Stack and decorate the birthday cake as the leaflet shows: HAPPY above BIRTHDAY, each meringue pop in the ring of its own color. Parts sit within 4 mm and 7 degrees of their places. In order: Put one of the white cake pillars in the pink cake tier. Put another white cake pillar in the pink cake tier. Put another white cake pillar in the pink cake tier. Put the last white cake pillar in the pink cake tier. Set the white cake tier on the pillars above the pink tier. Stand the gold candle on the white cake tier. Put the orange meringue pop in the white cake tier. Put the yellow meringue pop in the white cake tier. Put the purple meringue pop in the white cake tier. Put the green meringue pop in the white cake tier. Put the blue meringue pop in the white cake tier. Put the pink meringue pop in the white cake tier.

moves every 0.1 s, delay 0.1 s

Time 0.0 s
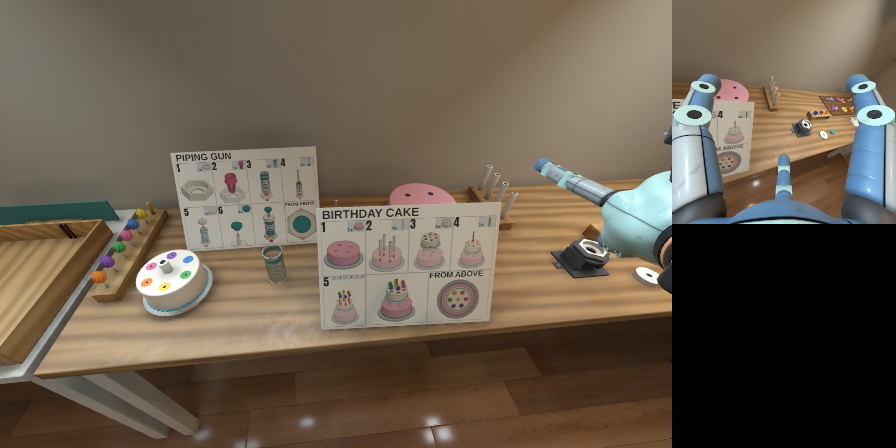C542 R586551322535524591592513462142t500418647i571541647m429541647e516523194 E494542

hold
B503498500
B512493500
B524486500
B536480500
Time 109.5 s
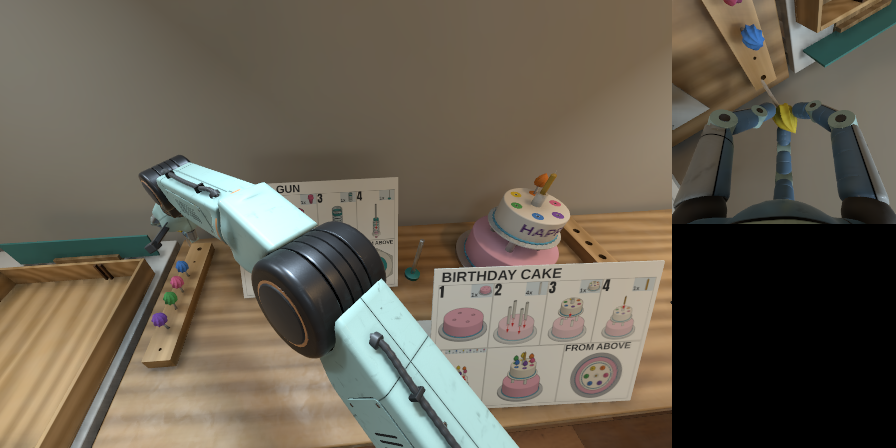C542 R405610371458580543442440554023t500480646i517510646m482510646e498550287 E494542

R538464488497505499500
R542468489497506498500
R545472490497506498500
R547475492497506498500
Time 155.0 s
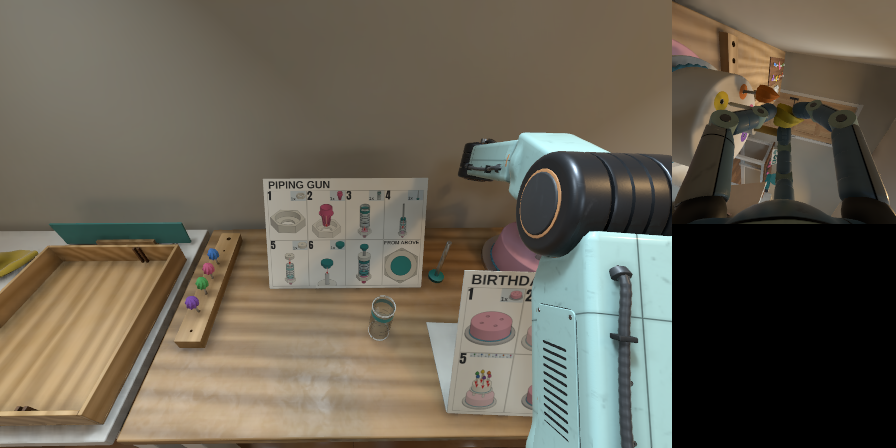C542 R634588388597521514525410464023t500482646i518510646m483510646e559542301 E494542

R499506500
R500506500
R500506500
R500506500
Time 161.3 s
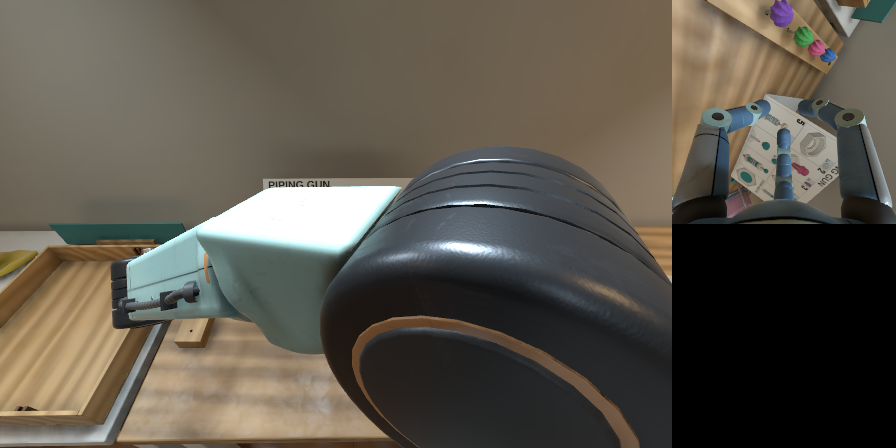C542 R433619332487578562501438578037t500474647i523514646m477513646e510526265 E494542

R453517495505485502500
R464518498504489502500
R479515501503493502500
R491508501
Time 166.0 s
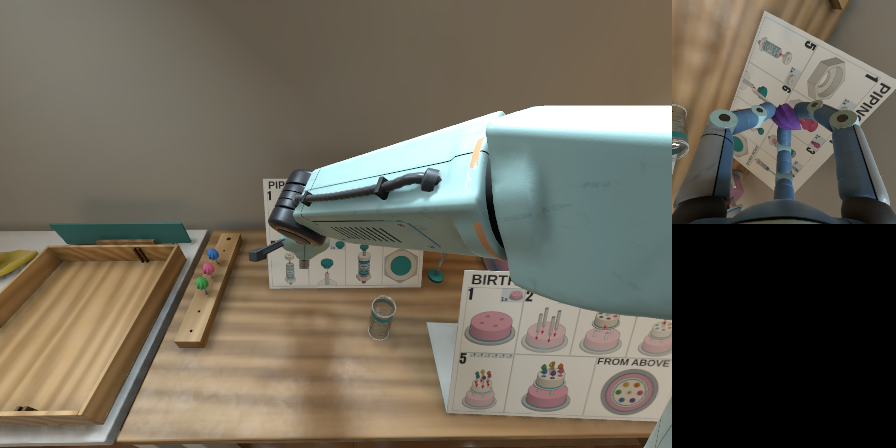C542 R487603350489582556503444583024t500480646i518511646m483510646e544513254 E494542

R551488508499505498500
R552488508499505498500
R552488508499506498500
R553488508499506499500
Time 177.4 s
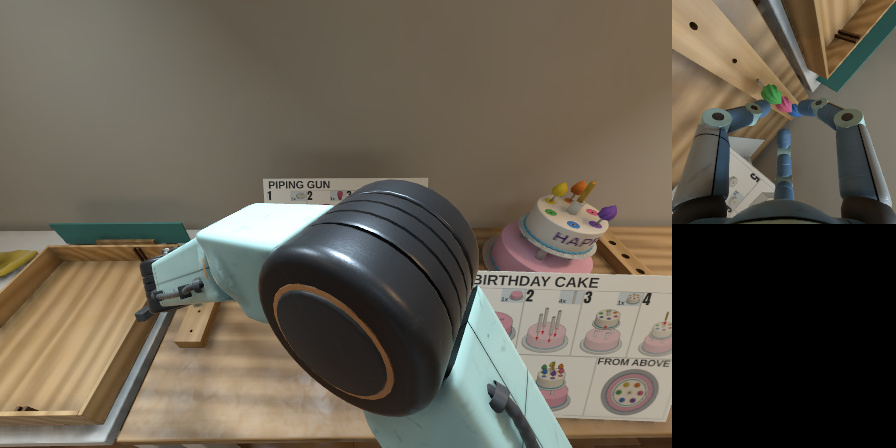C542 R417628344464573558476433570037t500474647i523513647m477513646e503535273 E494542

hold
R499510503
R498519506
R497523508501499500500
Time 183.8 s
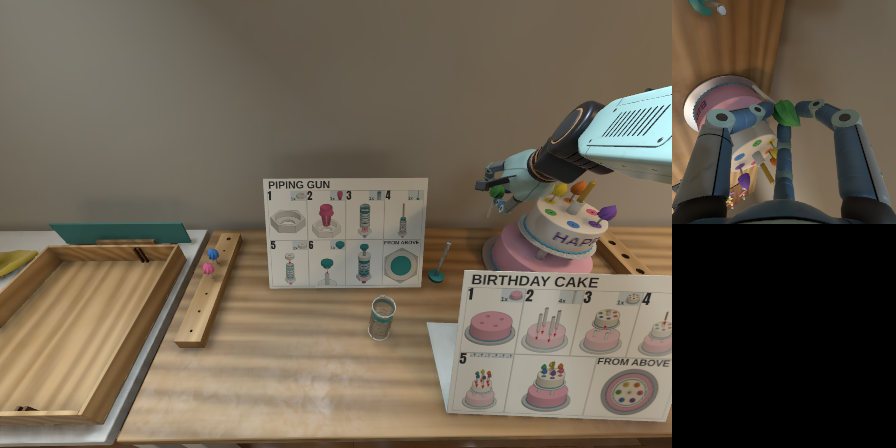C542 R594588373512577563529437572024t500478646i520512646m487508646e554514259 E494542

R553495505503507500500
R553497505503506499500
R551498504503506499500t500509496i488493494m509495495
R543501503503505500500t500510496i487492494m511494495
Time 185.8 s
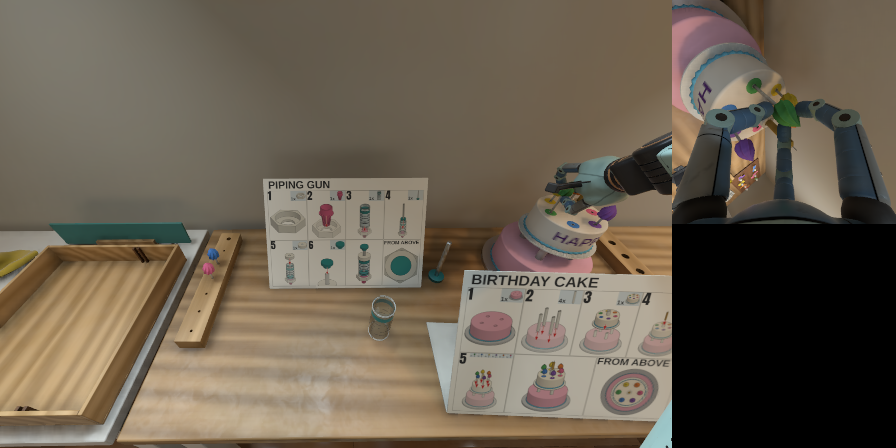C542 R629590376523569569537428559024t500478646i520512646m487508646e565519268 E494542

R500506500
R500506500
R500506500
R500506500
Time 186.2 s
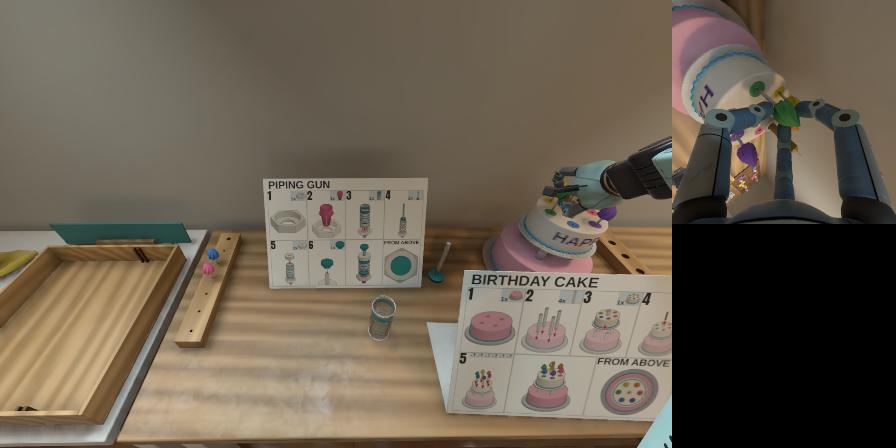C542 R629593376523569569537428559024t500478646i520512646m487508646e566519269 E494542

R500505500
R500505500500500499500
R499505499501500498500
R499505499502500498500
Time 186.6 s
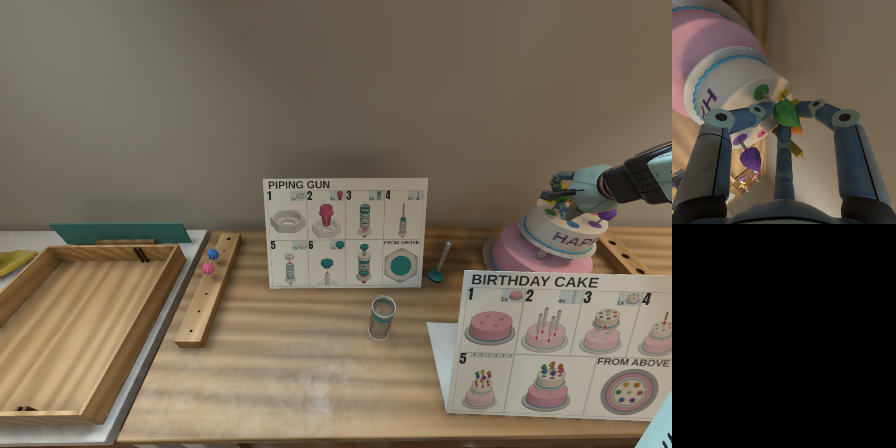C542 R629595376523568569536428559024t500478646i520512646m487508646e566519269 E494542

R499505499
R499505500501500498500
R499504500
hold
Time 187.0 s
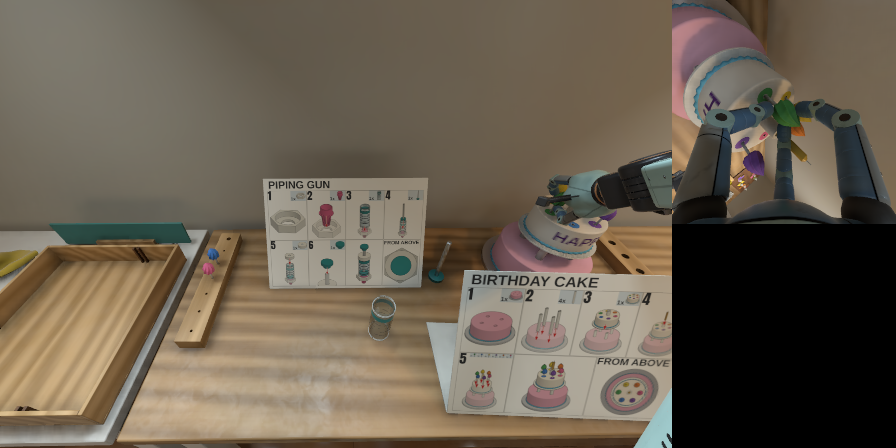C542 R628597376525566571534426558024t500478646i520512646m487508646e565519269 E494542

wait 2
Rt500503499i495497498m504498498
Rt500501500i499500500m501500500
Rt500498500i502501500m498501500
Rt500496500i503502500m497502500
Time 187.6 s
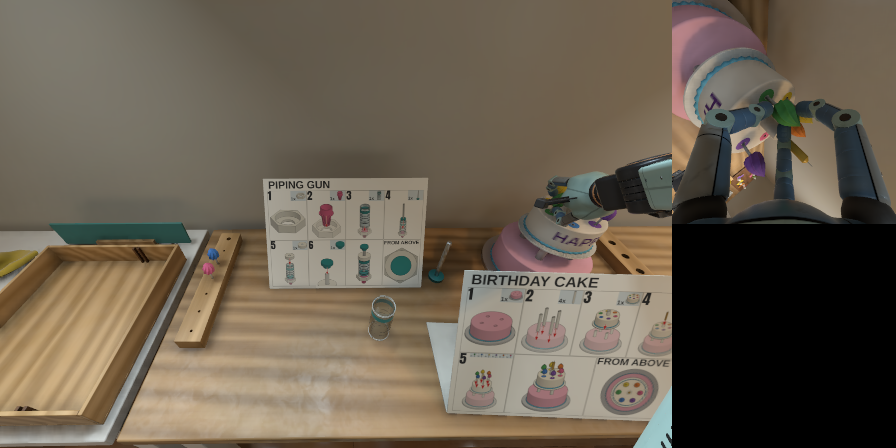C542 R628597376525566571534426557026t500477646i521512646m486508647e565519269 E494542

hold
Rt500498500m497502500
Rt500501500i499499500m493504500
Rt500501500i499499500
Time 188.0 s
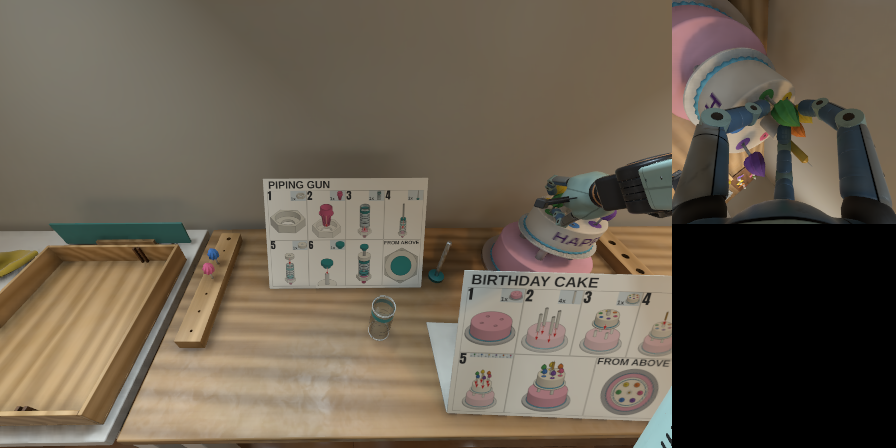C542 R628597376525566571534426557033t500473646i523514646m483510647e565519269 E494542

R497496497
R492488491500499500500t500499500
R480486489498496500500
R464490492496492500500
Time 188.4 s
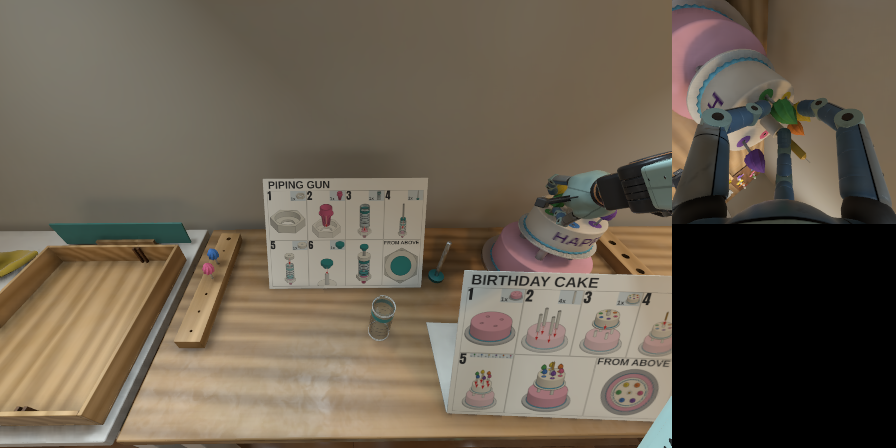C542 R626594373524566571533426558036t500474646i522513646m478513647e562517265 E494542

R452496496495489500500
R448500499495488500500
R448501500496487500500
R447503500496487500500
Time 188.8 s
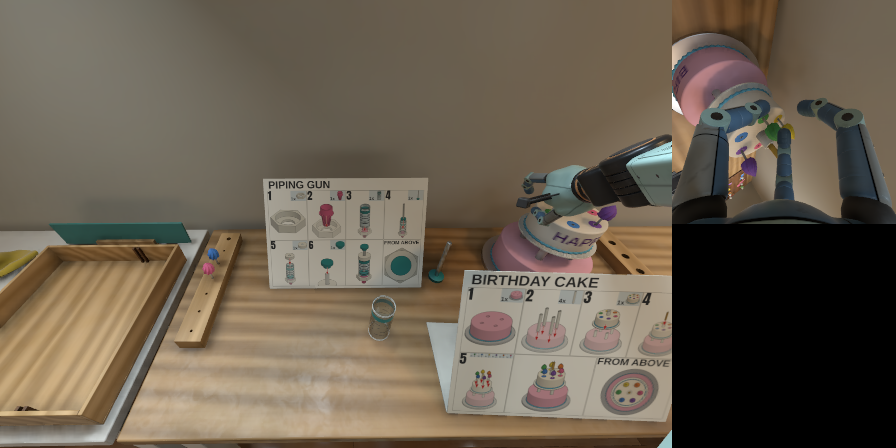C542 R605593372514571569523430567036t500473646i522513646m477513647e556514259 E494542

R447503500496487501500
R448503500496487501500
R449503500497487501500
R448503500498487501500
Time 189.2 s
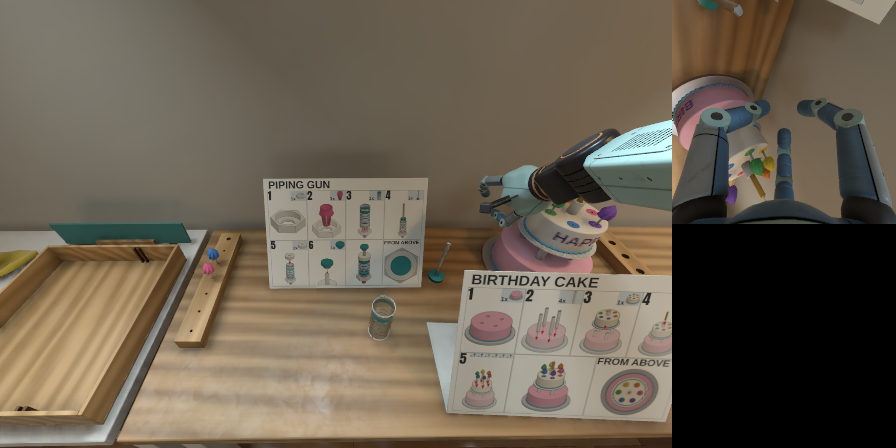C542 R582594371501575567509434574036t500473646i522513646m477513647e552513256 E494542

R447502499498487501500
R447502498498487501500
R447503497499487501500i501501500
R448503497499488501500
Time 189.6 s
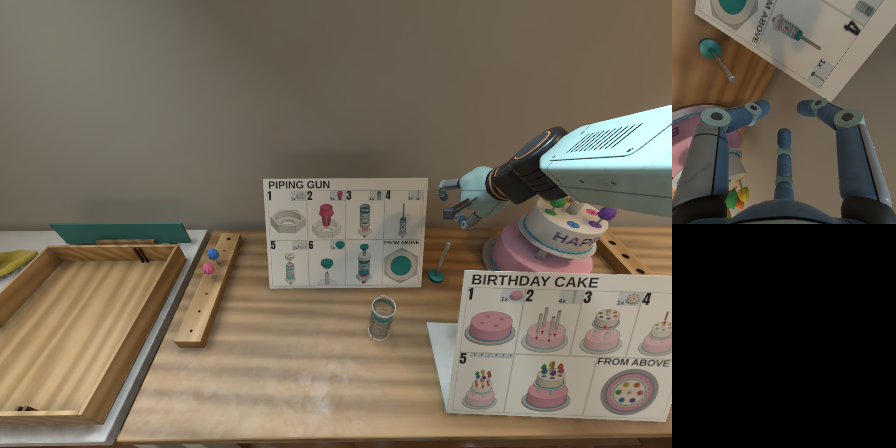C542 R558595370488576564495436576036t500473646i522513646m477513647e550512253 E494542

R448502497499488501500
R447501496500488501500
R447501496500488501500
R448502495500488501500
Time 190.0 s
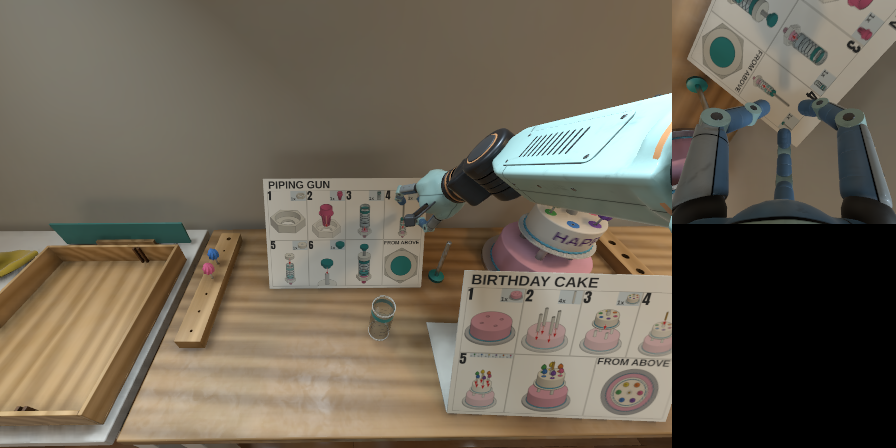C542 R535596368477577560482436575037t500473646i523514646m477513647e549512253 E494542

R448502496500488501500
R448502496501488501500
R448502496501488502500
R447502496501488502500
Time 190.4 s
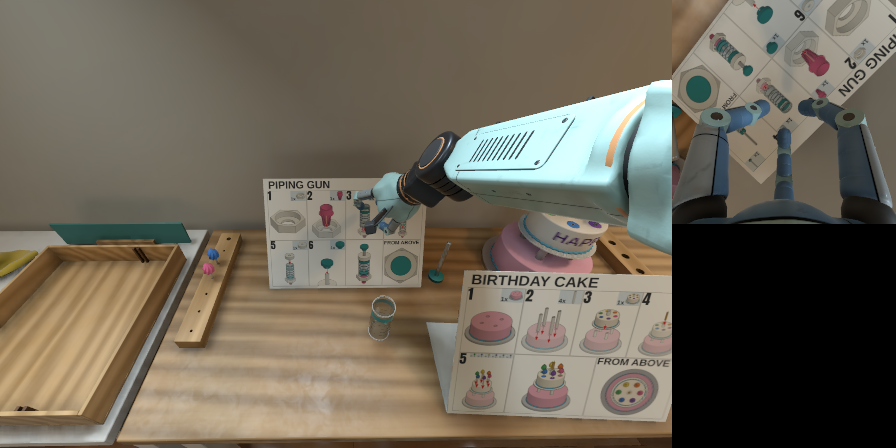C542 R512597366466576556470435570037t500473646i523514646m477513647e547513255 E494542

R446503497502488501500
R447504498502488501500
R447504498502488501500
R448504499502489501500
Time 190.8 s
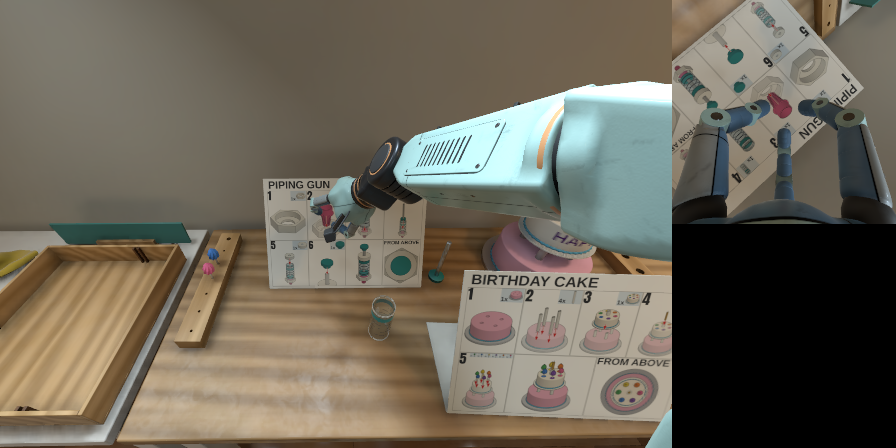C542 R489599364456575550458434562037t500473646i523514646m477513647e543515261 E494542

R448505500503489501500
R448507502503488501500
R448508503503488501500
R448509504503488501500
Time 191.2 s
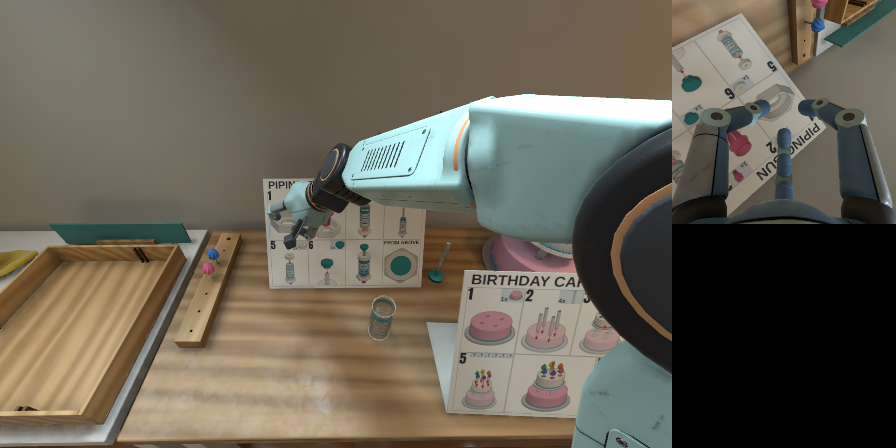C542 R466601364448573545449431552037t500473646i523514646m477513647e536519270 E494542

R448512505504488501500
R449515506504489501500
R451518507504490501500
R452522509504491501500
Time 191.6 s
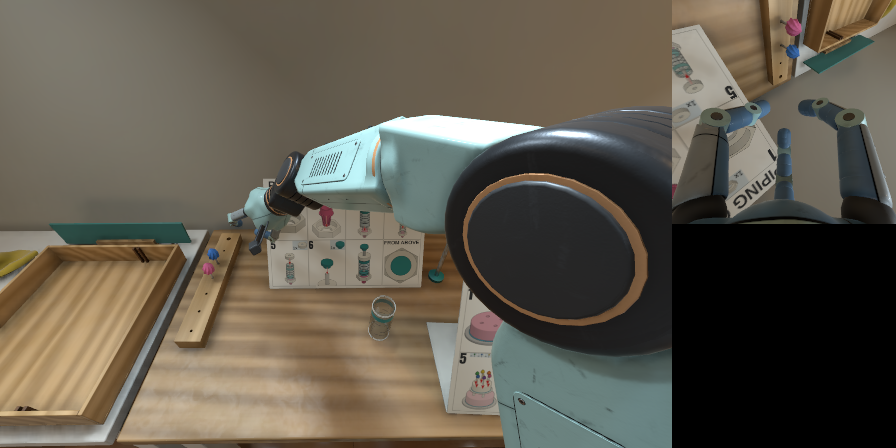C542 R443607366440570539441429539037t500473646i523514646m477513647e525527279 E494542

R456527510504492501500
R460532511503493501500
R467534510502495501500
R477532510
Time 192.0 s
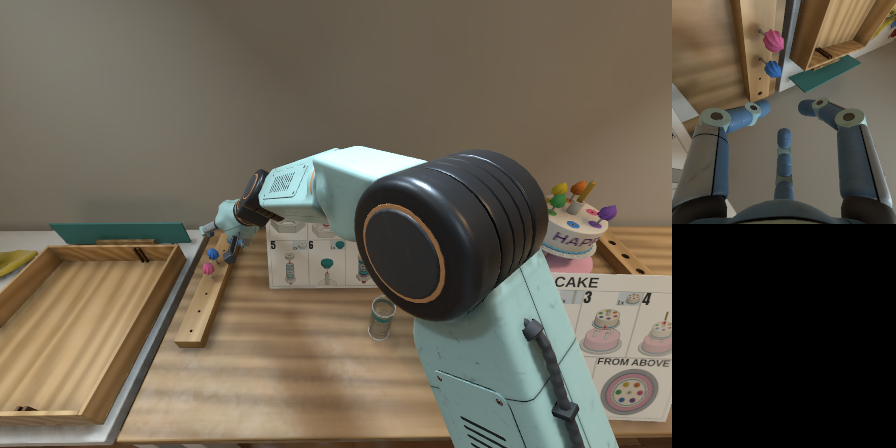C542 R424619369436569534438427529037t500473646i523514646m477513647e513540289 E494542

R487523507501499500500
R495511503
hold
hold
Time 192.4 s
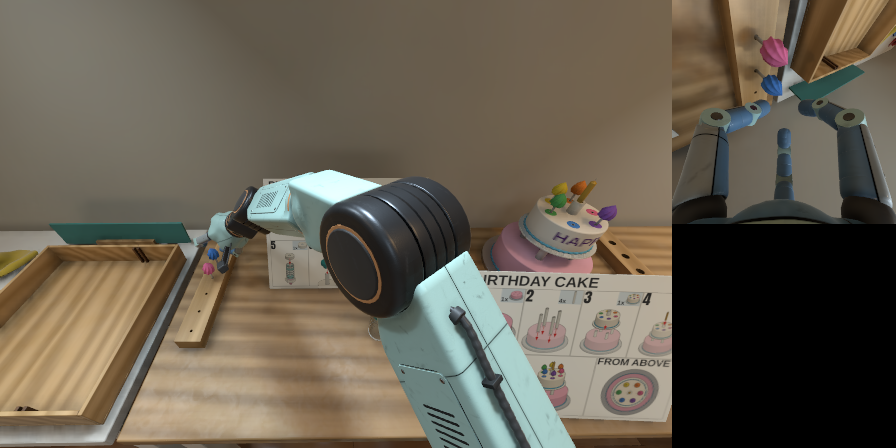C542 R419627371435568534437427527037t500473646i523514646m477513647e510545292 E494542

hold
R497511501
R494521501
R491526501
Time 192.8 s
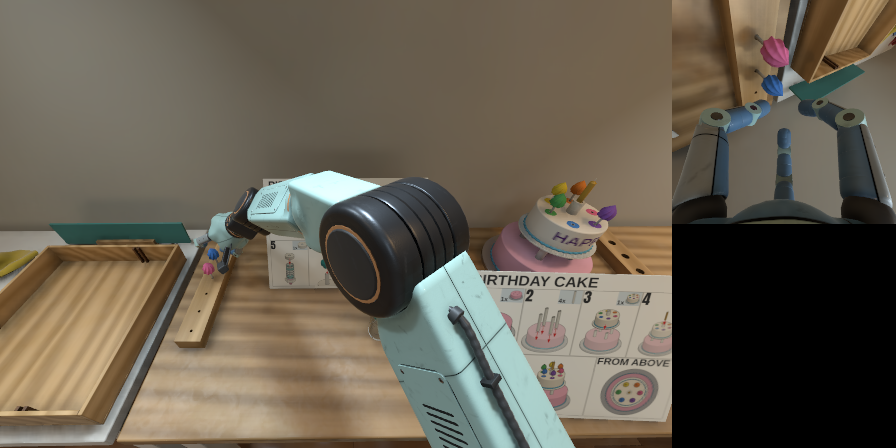C542 R418630372435568534437427527037t500473646i523514646m477513647e509548293 E494542

R489524502
R489519504
R491514505500501501500
R495507503
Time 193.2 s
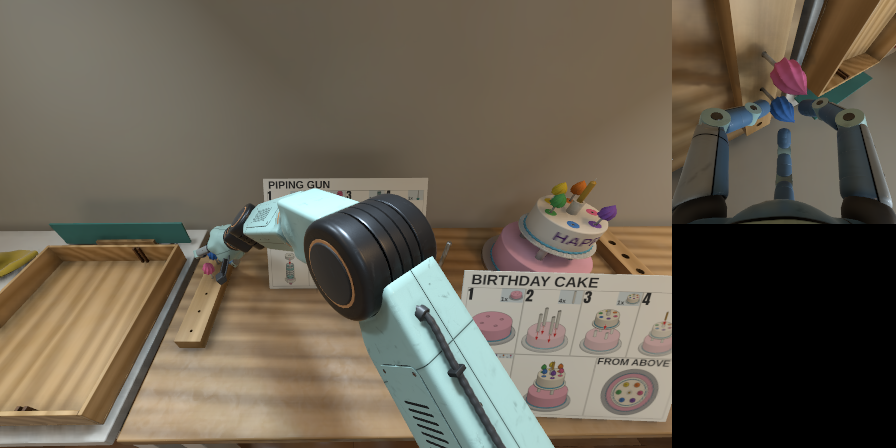C542 R414639373435568534437427527037t500473646i523514646m477513647e505554296 E494542

R498502501
hold
Rt500504500i497498500m504497500
hold
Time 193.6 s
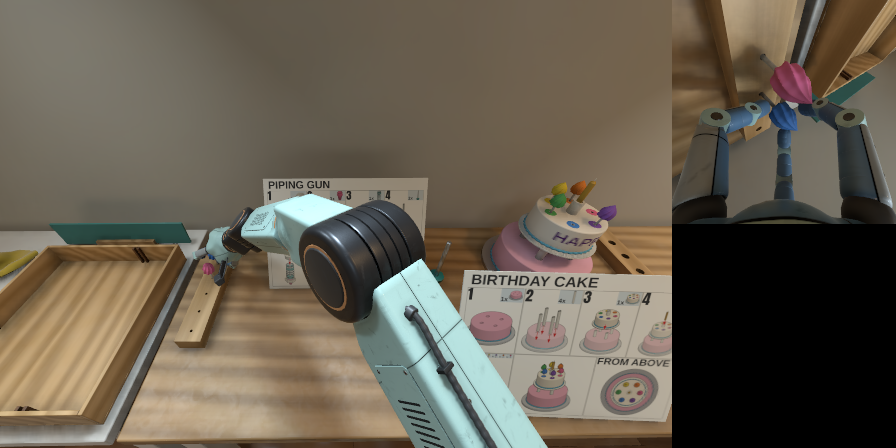C542 R413641373435568534438426528036t500474646i523514646m478513647e504555296 E494542

Rt500504500m504497500
Rt500504500i497498500m504497500
Rt500499500i497498501m500500499
Rt500499500i497498501
Ri496498500m500500499
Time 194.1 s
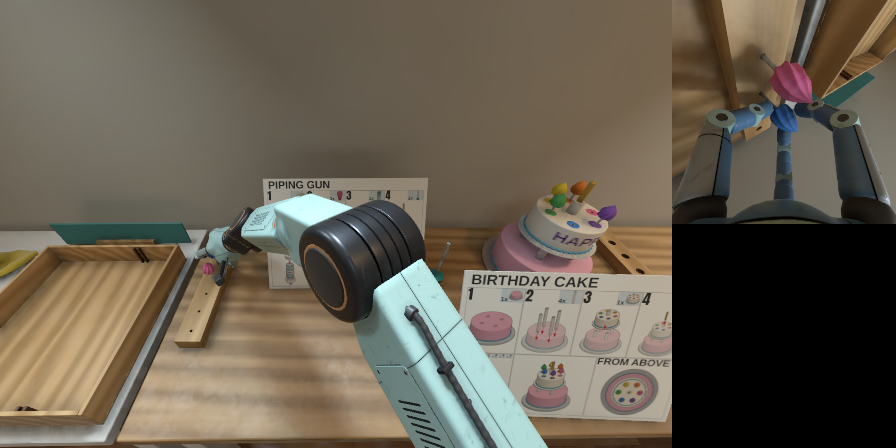C542 R413640373435568535438426528029t500476647i518511647m481511646e504555296 E494542

Ri495497500
Ri495497500m499500501
Rt500504499i496498498m503498499
Rt500508497i493496495m508495496
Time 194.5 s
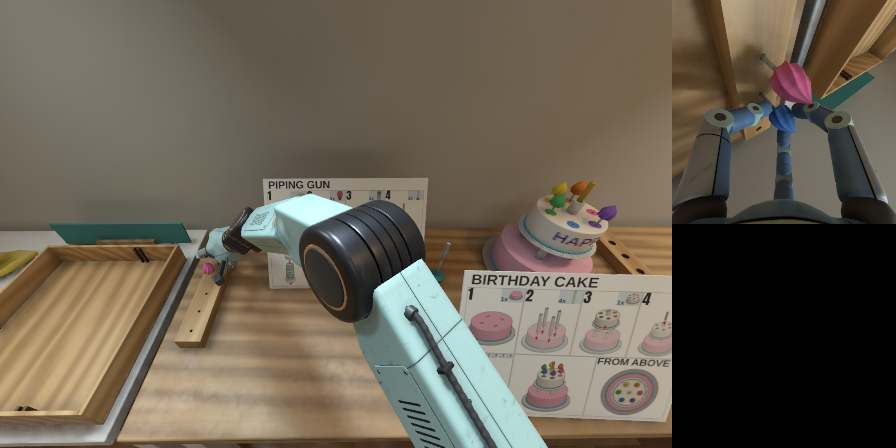C542 R413640373435568535438426528027t500476647i515509647m480511647e504555296 E494542

Rt500509497i492494495m510495496
hold
Rm508495497
Ri492494496
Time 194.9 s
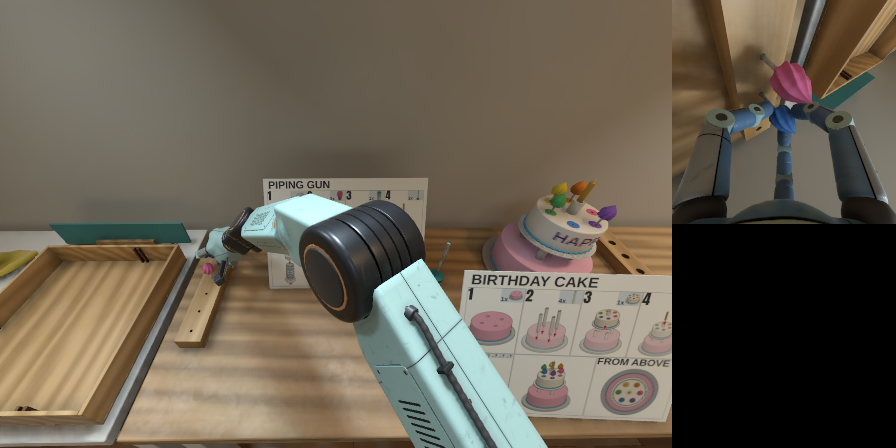C542 R413640373435568535438426528025t500477646i515509646m482511646e504555296 E494542

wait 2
R500489500
R501478500
R503469499
R508465497m507494497
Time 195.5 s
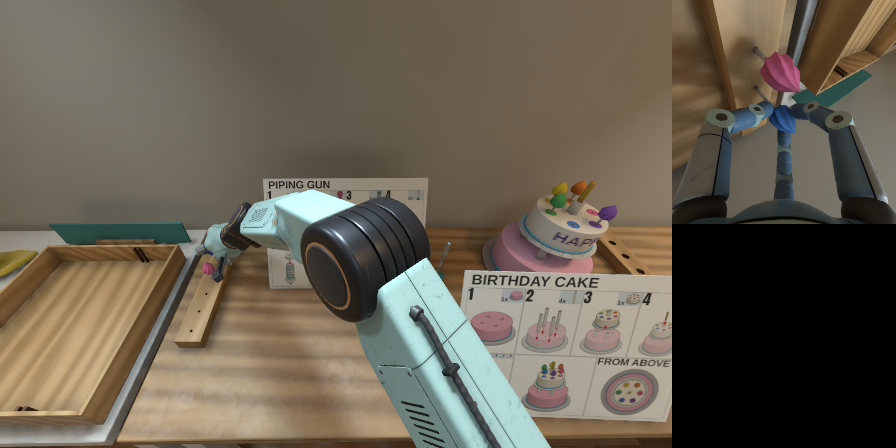C542 R413634373435568535438426528025t500477647i515509646m482511646e506551294 E494542

R520464494498502499500
R532465491497504499500
R540469489497505500500
R545473488497506499500t500510496i491493495m509493495
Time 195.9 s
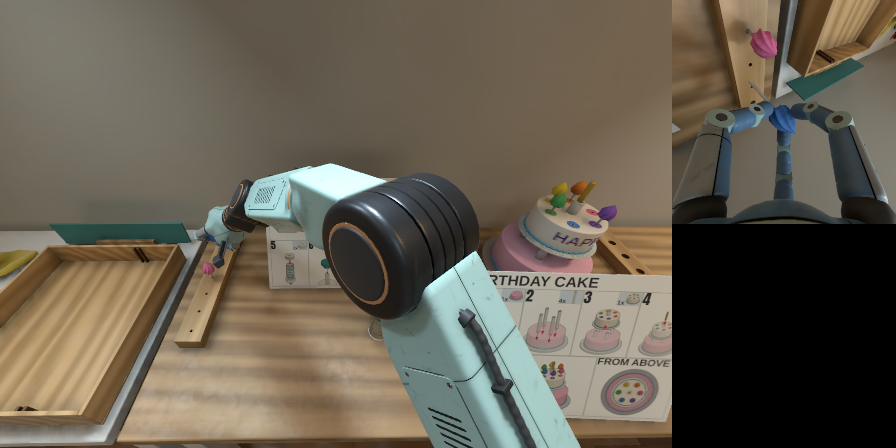C542 R424619370437569536439427532025t500477647i515509646m481511646e516537287 E494542

R547476488497506499500i490492494m510492495
R548480489497505499500t500511495i489491493m511492494
R550482490496506499500
R551483490496506499500i489492494
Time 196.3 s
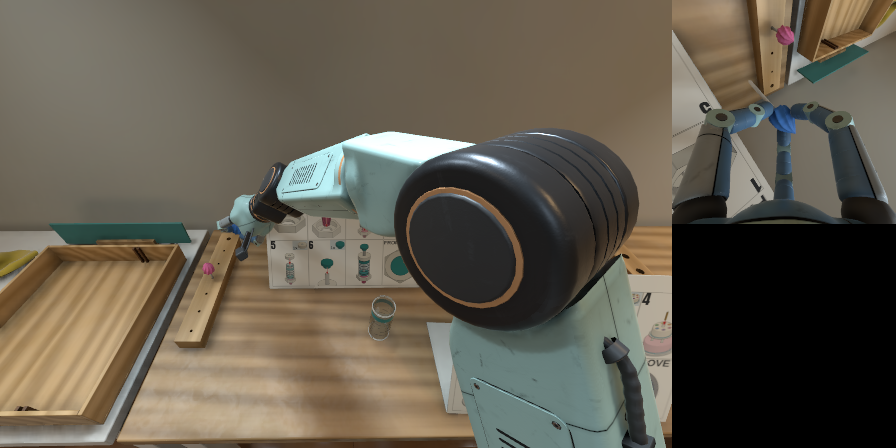C542 R444609365440570538442429540024t500477646i515509646m482510646e528525277 E494542

R551484491497506499500
R552485492497507498500
R551487493497507498500
R552488494497507499500
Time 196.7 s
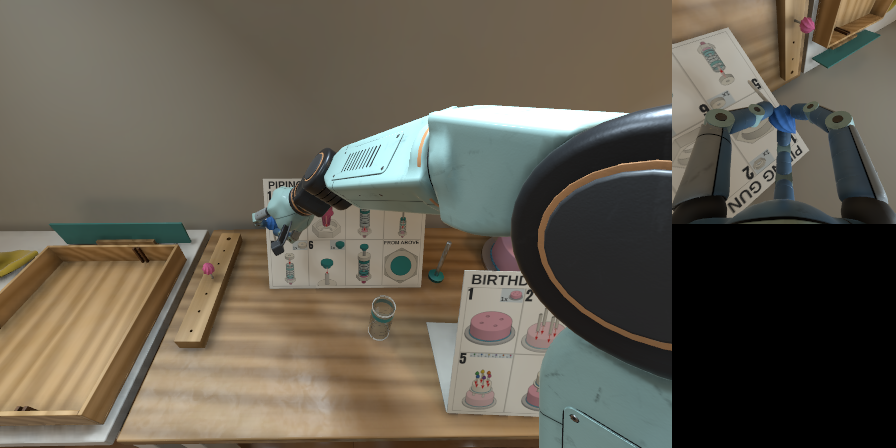C542 R467602362445573541445432548024t500477646i515509646m482510646e539517267 E494542

R553489496498507498500
R553490498498507498500
R554490499498507498500
R553491500499507498500
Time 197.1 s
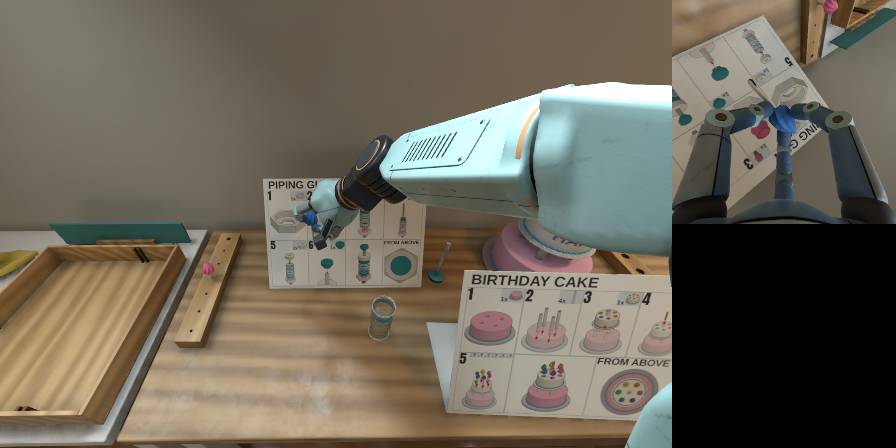C542 R490597360450575544450434556024t500477646i515509646m482510646e546513257 E494542

R554492501499507498500
R554493502499507498500i490491494m510491495
R554494503499507498500
R554494504500508498500
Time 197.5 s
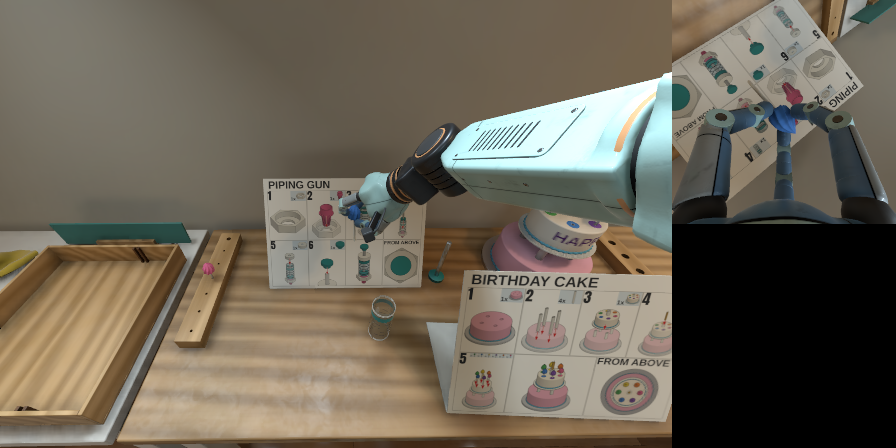C542 R513593361457576548454435561024t500477646i515508646m482510646e549512251 E494542

R554495504500508498500
R554495504500508498500
R554496505501508498500
R554496505501508498500
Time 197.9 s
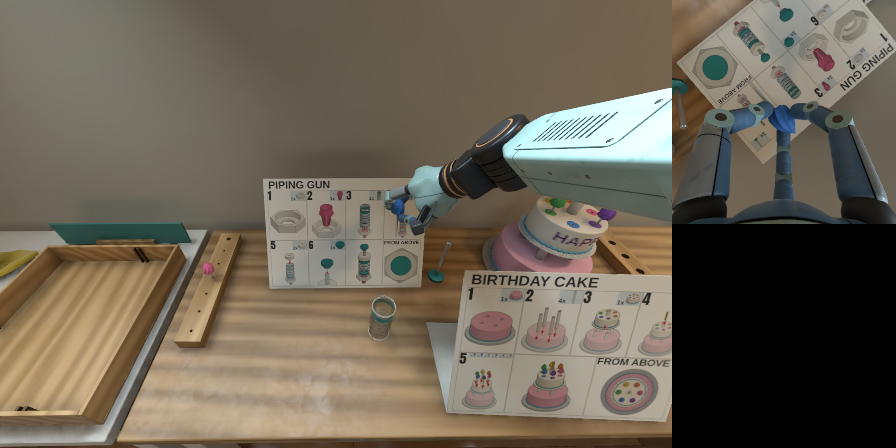C542 R536591362464577553460436566024t500477646i515508646m481510646e549511250 E494542

R555496505501508498500
R554496505501508498500
R554496505501508498500
R554496504502508498500
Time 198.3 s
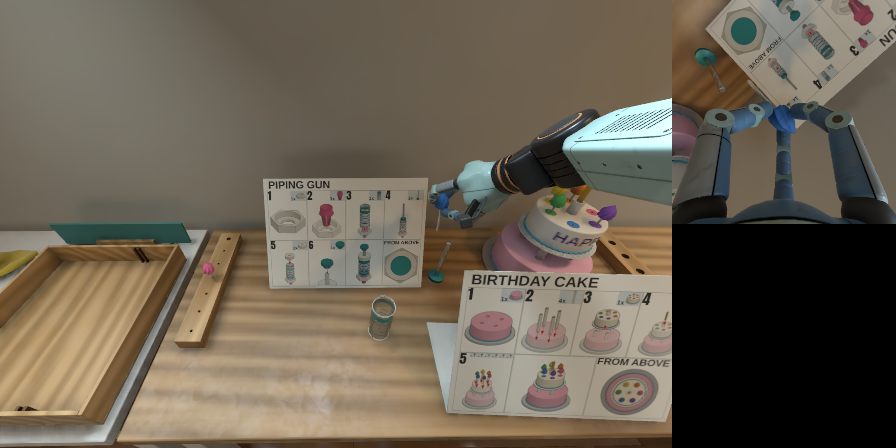C542 R560589365471577558467436569024t500477646i515508646m481510646e551512253 E494542

R554496503502508499500
R554496502502508499500
R554497502502508499500
R553496501503508499500
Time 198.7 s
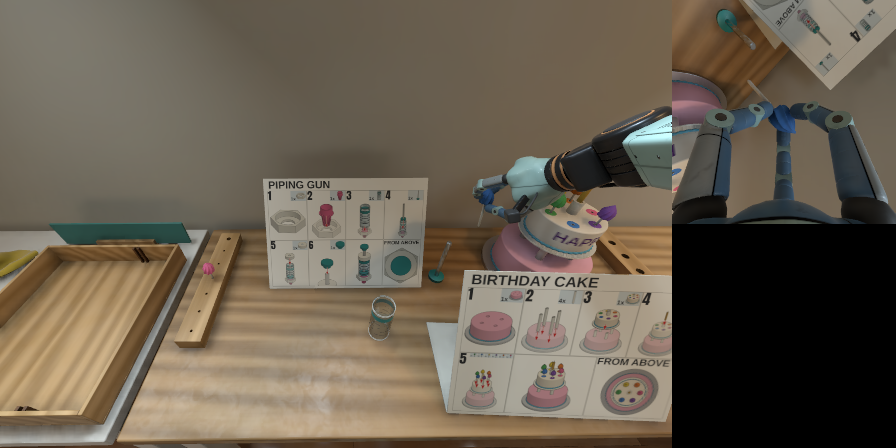C542 R583587366479575562474434571024t500477646i515508646m482510646e555513257 E494542

R554496500503508499500
R554496500503508499500
R554496500503508499500
R552497499503508499500
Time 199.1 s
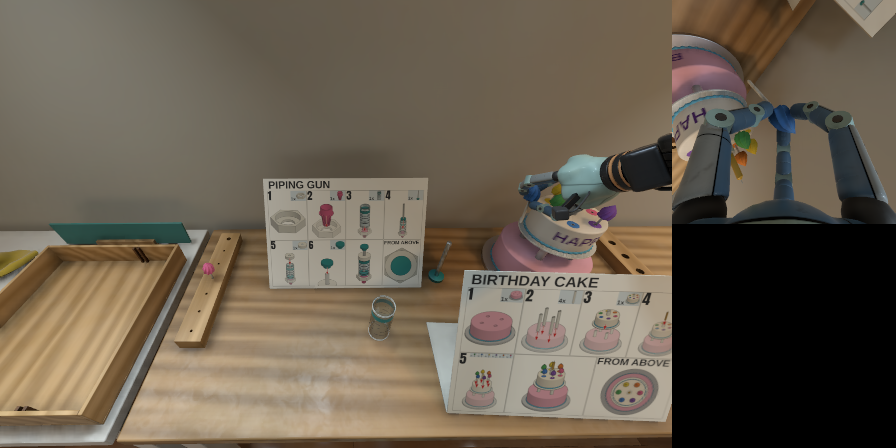C542 R607585367487573567482431570024t500477646i515508646m482510646e562516262 E494542

R552498498503508500500
R551499498504508500500
R542502499503507500500i492492495m508492495
R531504499502505500500i491491494m510491494
